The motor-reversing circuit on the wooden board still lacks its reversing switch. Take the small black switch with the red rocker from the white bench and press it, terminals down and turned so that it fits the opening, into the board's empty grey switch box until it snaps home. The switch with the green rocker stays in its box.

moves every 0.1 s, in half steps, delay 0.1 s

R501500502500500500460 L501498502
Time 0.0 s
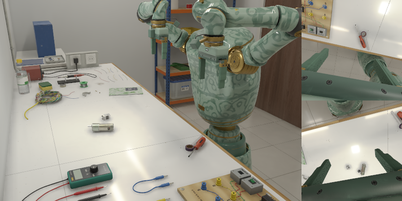C521 R511576586500600501539500408110e495532655 L554581495500600500461500592110e626530503

R493506498499510498460
R478516491495526496460
R458532485492546493460 L500500500
R440546478487564490461
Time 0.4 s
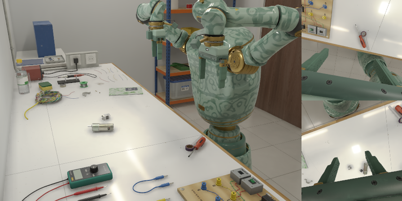C521 R506580584503600497521497402035e492536656 L554580495499600500461499592110e626530503

R432552474486574488500
R429554474486578488500
R428554472487578490500
R428556472485578491500
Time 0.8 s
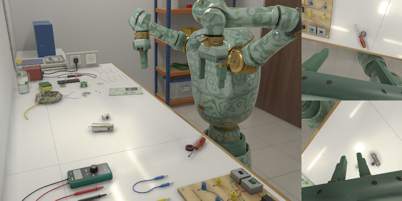C521 R491592578507599485465488407025e485548658 L554580495499600500461499592110e626530503

R428558472485578491500
R426558473484578489500
R425560472484576489500
R424562473485576491500
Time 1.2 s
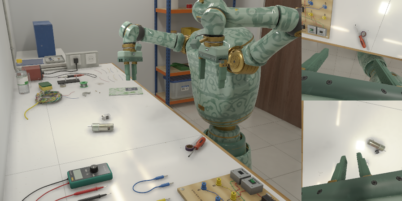C521 R476604572502596472419485443025e481561659 L554580495499600500461499592110e626530503

R425566475485578491500
R425570475484578489500
R425574475484578489500
R423578476485578491500e502568476
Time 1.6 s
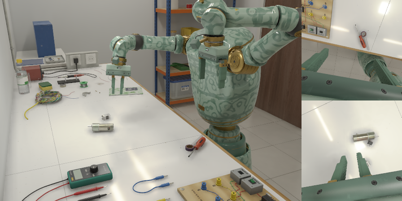C521 R459620567491593465400490498025e480573657 L554580495500600500461499592110e626530503

R429578477487572493500
R437572480487564493500
R451556485491552495500
R464544490492538496500
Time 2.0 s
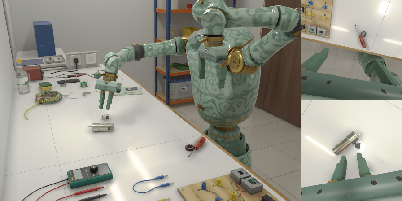C521 R446635562480591464411498545025e482585650 L554581495500600500461500592110e626530503

R480526493494522499500
R492508496
hold
hold
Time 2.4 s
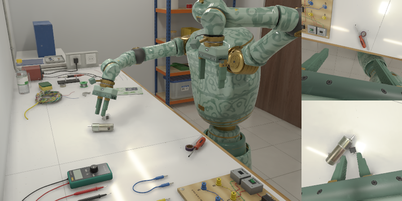C521 R443639561477591464416500554025e483587648 L554580495500600500461499592110e626530503

R501498502500500500500
hold
hold
R501496502
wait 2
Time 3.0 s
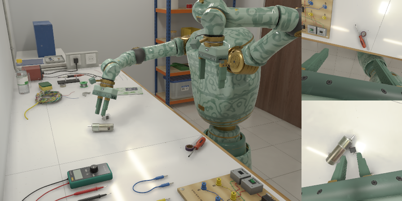C521 R443639562477591464416500554025e483587649 L554581495500600500461499592110e626530503

R500500500
R499508498
R499520498500498500500
R496528498500496500500
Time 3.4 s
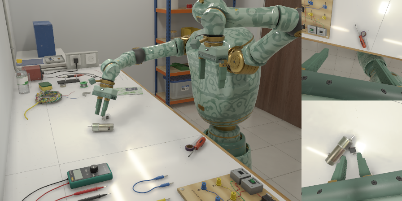C521 R443641561478591464415500553025e483588648 L554581495500600500461499592110e626530503

R495532496500496500500
R495534496500496500500
R495532494
R495528494
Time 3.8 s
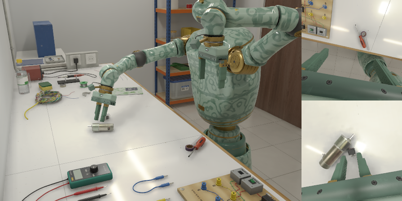C521 R441648560479591464414500551025e485592645 L554581495500600500461499592110e626530503

R496524495
R496516495
R498510497
hold
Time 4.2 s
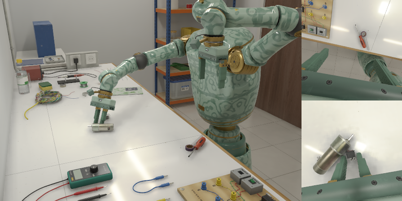C521 R440652559479591464414500551025e486594643 L554581495500600500461499592110e626530503

hold
R501500502501500502489
hold
hold
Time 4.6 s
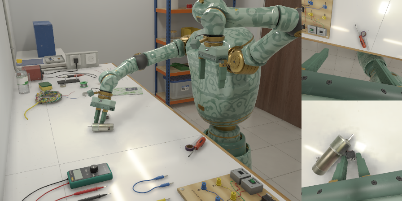C521 R441653559478591464414500551018e486594643 L554581495500600500461499592110e626530503

R500498500500500500494
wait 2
R502480503 L487504510504502505460
R506458505 L471512518507506510460
R513430507496496501500 L455520527511510517460
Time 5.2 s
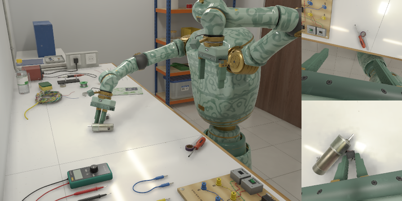C521 R441650559478591464414499551018e485592644 L552581496497600502462497593092e625531502

R524414502491492505500 L444524533514512522460
R554416481479480511500 L438524538517512525462
R583430456467466520500 L435526537517512525500
R603444441457456526500 L435526537517512525500
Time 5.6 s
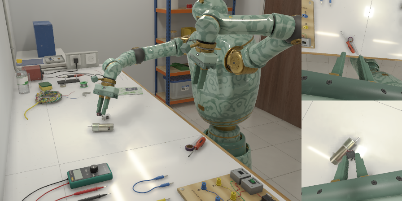C521 R449633557477585452409499542018e481588655 L540586503483598514472482594029e621538496

R611454434452454527500 L435526537517512525500
R613458433451452528500 L437524539517512525500
R614458435451452528500 L437524539517512525500
R617458435451452528500 L437524539515514526500
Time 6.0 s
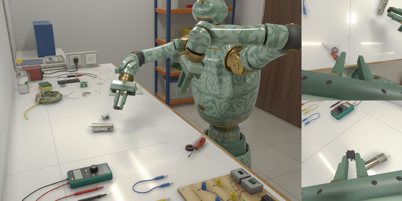C521 R472623544484559421401488511018e482599660 L526592511469591527485467593029e615544491

R616458438451452528500 L438526538517512525500
R607462445456456524500 L442530537514510522500
R593466454460462521500 L447534536511508517500
R570474466469472516500 L457538533507506512500
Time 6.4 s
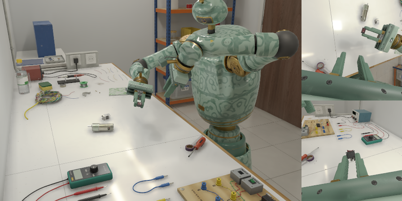C521 R495615531504528404406469487018e486607655 L514598519458582540498455590029e607547489

R550482479479482511500 L467538526
R527490489489490506500 L479530519502502503500
L488520514
L495510506
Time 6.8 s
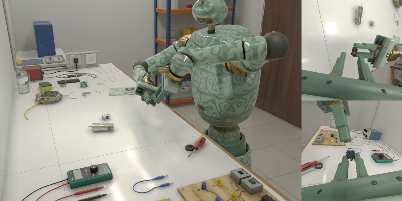C521 R503612527514516402410460480018e487608653 L507606524456579543502453588029e601548488

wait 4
L501498502
hold
L501498502
hold
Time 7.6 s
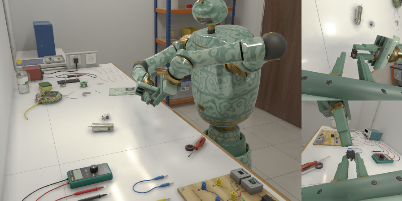C521 R503612527514516402410460480018e487607653 L507606524455578543502453588029e601548488

hold
L496502505500498500500
L493504510
L493506513500498500500
L491508512
L493508508
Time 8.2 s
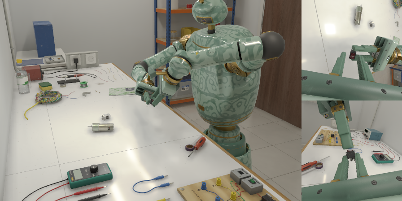C521 R503612527514516402410460480018e487607653 L505608526455578543501453588029e598547489

L496504505
L500502503
hold
hold
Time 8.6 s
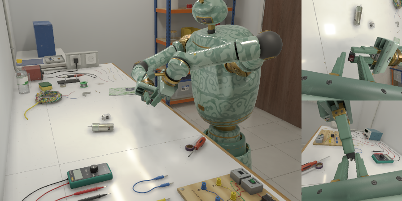C521 R503612527514516402410460480018e487607653 L504609527455578543501453588029e597547489

L501498502500500500470
hold
hold
hold
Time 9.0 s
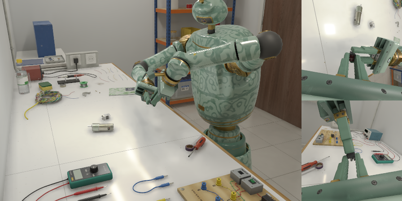C521 R503612527514516402410461480018e487607653 L504609527455578543501453588013e597547489

L500500500
hold
hold
hold
R503498500498500501516
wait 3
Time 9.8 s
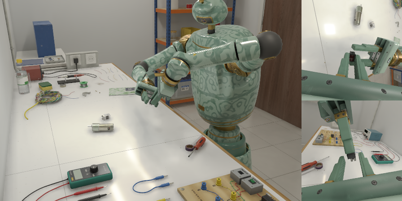C521 R503612527514515402410460481034e487608653 L504609527455578543501453588013e597547489

R500498507 L506490498
R498496517 L516478488500498500500
R496494534 L534474469501488494500
R494492548 L553480444502474486500
R494490555 L568494427503460478500
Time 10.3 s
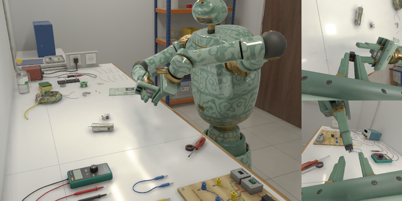C521 R503611532514515402410460481034e486608659 L509605522454579540494452588013e606547489

R495490552 L575514417504448472500
R496492544 L578528412504440466500
R496494534 L580534411503438465500e555514506
R497496520 L581536412503438465500e547504509
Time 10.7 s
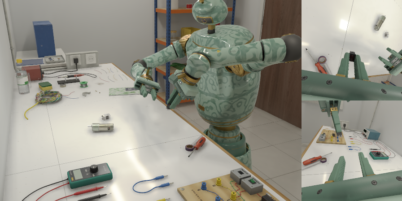C521 R501609542514515402410460481034e485608669 L525608504459587527452455575013e620551489

R500498507 L582536414504438466500e535482516
L584534412504438466500
L584534415503440465500
L584534415503438465500
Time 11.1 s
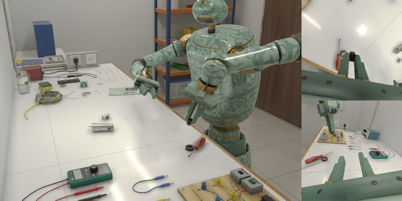C521 R501609544514515402410460481034e485607670 L541616486472595515416468544013e626546493

L584536415503438465500
R501498502 L584536415503438468500
L583538418503440468500
L578538425504444469500
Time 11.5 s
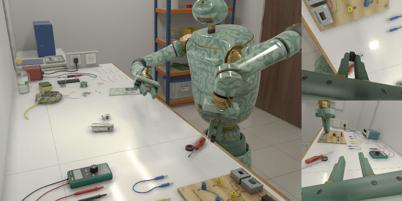C521 R501609544514515402410460481034e484607670 L559624469491599510400491501013e622541494

L570536433502450473500
L555530447500460477500e483524485
L539522462499470483500e491528485
L524514476500482490500
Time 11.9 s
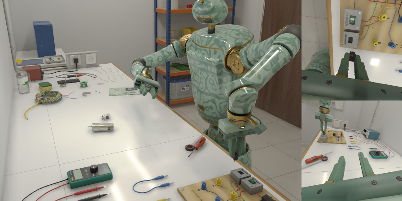C521 R501609544514515402410460481034e484608670 L572632456506599512406509468013e618545491

hold
hold
L501498502500500500500
hold
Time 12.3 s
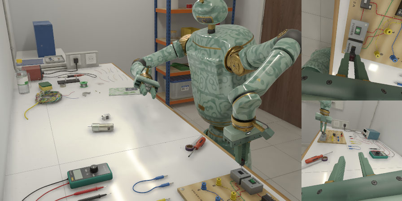C521 R501609544514515402410460481034e484607670 L574633453508599512408512463013e617546491

L500504500503500500500
L499514498510498500500e500532487
L499522498514498502500e502544483
L500524497515498503500e501544484
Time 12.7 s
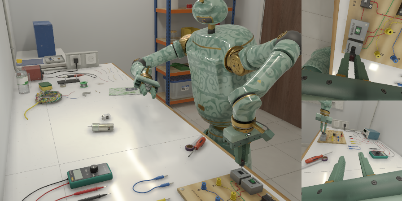C521 R501609544514515402410460481034e484607670 L574635453508598517408514462013e617551489

L502520499512500503500e501538489
L503516500506500501500e504530492
Re497490500 L501512502e508520497
L502508503e510516497
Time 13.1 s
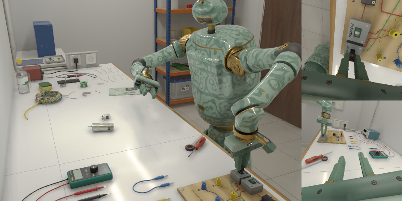C521 R501609544514515402410460481034e484607670 L574639453506597524408515463013e618558487

L504506505e509512498
L502506503
L502504499
L500502497
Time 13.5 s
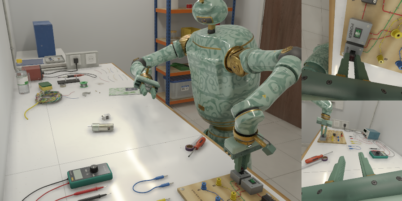C521 R501609544514515402410460481034e484607670 L574641453506597524408515463013e619559486

L499502496
L500504493
L502504493497500502500
L503502498492500506500
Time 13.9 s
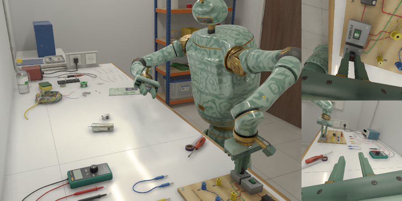C521 R501609544514515402410460481034e484607670 L574641452507597524408515463013e619560486

L503504500482500506500
L503506500473500508500
L502504503471500508500
L502502503474500505500
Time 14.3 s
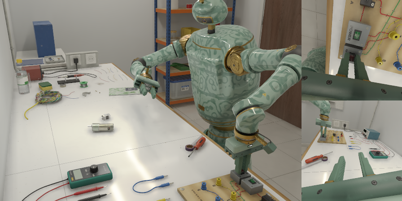C521 R501609544514515402410460481034e484606670 L574642453501600509408505462013e625555489

L501502504484500502500
L501500504493500500500
hold
hold
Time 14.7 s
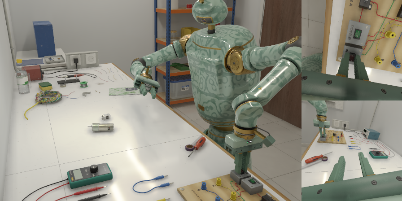C521 R501609544514515402410460481034e484607670 L574643453500600499408499461013e626551491

L503502500
L503506500
L503506500
L501504502499500498510
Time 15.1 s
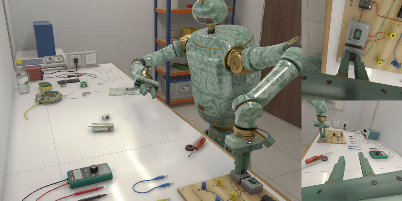C521 R501609544514515402410460481034e484607670 L574644453500600499408499461013e626552490

L501500502499500498504
hold
hold
hold
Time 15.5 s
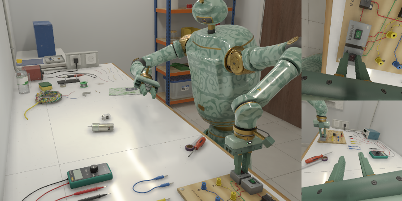C521 R501609544514515402410460481034e484607670 L574644453500600498408500461017e625552490

L500494500
L500488500
L500488500
hold
hold
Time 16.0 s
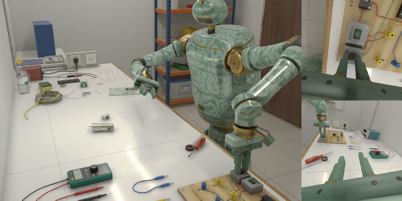C521 R501609544514515402410460481034e484607670 L574642453500600498408500462017e625551491

L501500502500500500494
hold
hold
L502506499
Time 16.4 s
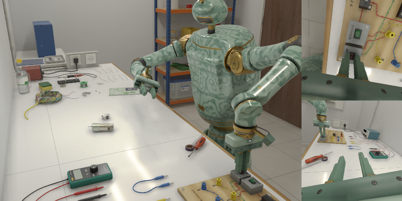C521 R501609544514515402410460481034e484607670 L574642453500600498408500462011e625551491

L502514499
L500518500
L501524502
L501530502
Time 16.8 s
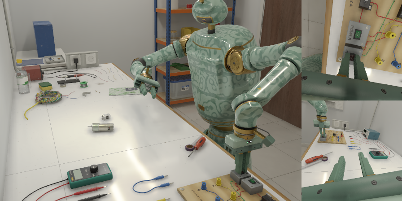C521 R501609545514515402410460481034e484606670 L574643453500600498408499462011e625552490

L501534502503500500500
hold
hold
L501524502
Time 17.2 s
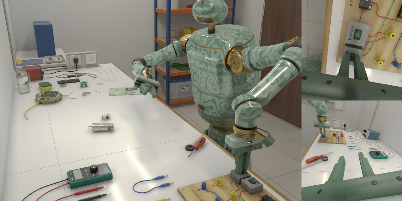C521 R501609545514515402410460481034e484607670 L574643453500600498408499462011e625552490

L501516502
L501508502
L501502502
L500500500
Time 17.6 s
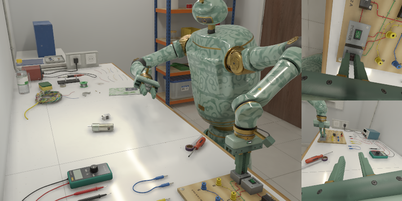C521 R501609544514515402410460481034e484607670 L574643453500600499408499462011e625552491

hold
hold
hold
L501500502500500500497
hold
